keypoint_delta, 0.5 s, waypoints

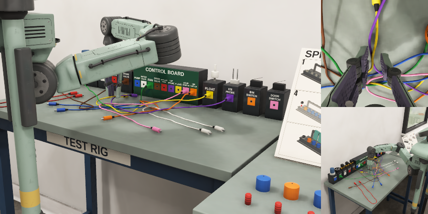R -169 351 1479, 0 100 0, 94 0 -34, 21. Base. Camera 394, 0 26 96, 100 -1 0

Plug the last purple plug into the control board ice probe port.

R547450566514499524504499504 B501500500
